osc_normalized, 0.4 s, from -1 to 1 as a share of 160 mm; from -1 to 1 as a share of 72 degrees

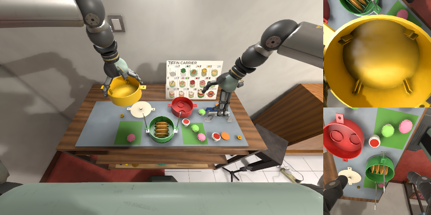R 506 -245 282, -4 38 -93, -97 -25 -6, 96, tips 0 -57 145, 23 100 131, 0 56 146, -23 102 129. L 538 181 332, 4 -4 -100, -57 82 -6, 126, tips 0 91 134, 23 -81 142, 0 -84 140, -23 -81 142. Base. Head 0 52. Camera 131 -1 695, 61 0 -79, 0 -100 0

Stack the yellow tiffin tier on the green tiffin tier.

[0.001, -0.003, -0.001, 0.000, 0.000, 0.000, -0.53, 0.000, 0.000, 0.000, 0.000, 0.000, 0.000, 0.000, 0.000, 0.000, 0.000, 0.000, 0.000, -0.274, -0.635, 0.002, -0.001, 0.002, 0.001, -1.00, 0.000, 0.000, 0.000, 0.000, 0.000, 0.000, 0.000, 0.000, 0.000, 0.000, 0.000, 0.000, 0.000, 0.000, 0.000, 0.000, 0.000]
